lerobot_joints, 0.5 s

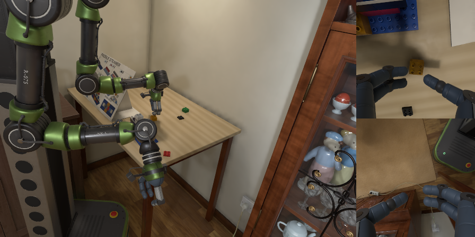R joints -6 -19 116 -43 -81 -114, 370 -278 59, -1 -12 -99, -51 86 -10, 25, tips 0 -22 130, 12 20 130, -12 20 130. L joints 17 -13 111 -40 -98 -92, 337 371 47, 0 0 -100, -35 94 0, 26, tips 0 22 129, 12 -21 130, -12 -21 130. Torso joints 675. Base. Camera 384 -860 698, 7 87 -48, 99 -2 11
{"right_j1.pos": -6.5, "right_j2.pos": -19.2, "right_j3.pos": 116.0, "right_j4.pos": -42.8, "right_j5.pos": -80.8, "right_j6.pos": -114.4, "right_grip.pos": 20, "right_thumb_x.pos": 0.0, "right_thumb_y.pos": -21.8, "right_thumb_z.pos": 129.6, "right_index_x.pos": 11.5, "right_index_y.pos": 20.5, "right_index_z.pos": 130.1, "right_middle_x.pos": -11.5, "right_middle_y.pos": 20.4, "right_middle_z.pos": 130.3, "left_j1.pos": 16.7, "left_j2.pos": -13.4, "left_j3.pos": 110.8, "left_j4.pos": -40.3, "left_j5.pos": -98.0, "left_j6.pos": -92.2, "left_grip.pos": 21, "left_thumb_x.pos": 0.0, "left_thumb_y.pos": 21.9, "left_thumb_z.pos": 128.7, "left_index_x.pos": 11.5, "left_index_y.pos": -21.2, "left_index_z.pos": 130.4, "left_middle_x.pos": -11.5, "left_middle_y.pos": -21.3, "left_middle_z.pos": 130.0, "t1.pos": 675.1, "forward.pos": 0.0, "left.pos": 0.0, "turn_left.pos": 0.0}

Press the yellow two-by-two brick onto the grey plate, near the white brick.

{"right_j1.pos": -6.5, "right_j2.pos": -19.2, "right_j3.pos": 116.0, "right_j4.pos": -42.8, "right_j5.pos": -80.8, "right_j6.pos": -114.4, "right_grip.pos": 20, "right_thumb_x.pos": 0.0, "right_thumb_y.pos": -22.0, "right_thumb_z.pos": 128.7, "right_index_x.pos": 11.5, "right_index_y.pos": 20.0, "right_index_z.pos": 130.3, "right_middle_x.pos": -11.5, "right_middle_y.pos": 20.0, "right_middle_z.pos": 130.4, "left_j1.pos": 16.5, "left_j2.pos": -13.3, "left_j3.pos": 106.3, "left_j4.pos": -40.0, "left_j5.pos": -94.8, "left_j6.pos": -89.2, "left_grip.pos": 16, "left_thumb_x.pos": 0.0, "left_thumb_y.pos": 19.3, "left_thumb_z.pos": 129.5, "left_index_x.pos": 11.5, "left_index_y.pos": -17.8, "left_index_z.pos": 131.0, "left_middle_x.pos": -11.5, "left_middle_y.pos": -18.5, "left_middle_z.pos": 130.1, "t1.pos": 675.1, "forward.pos": 0.0, "left.pos": 0.0, "turn_left.pos": 0.0}
